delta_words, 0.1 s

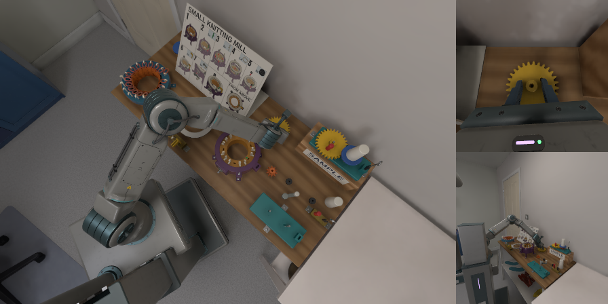R 193 910 357, 33 82 46, 81 0 -59, 39. Base. Camera 937, -2 96 27, 100 2 0

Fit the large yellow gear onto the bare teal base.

R left 1 close 39 B500500500
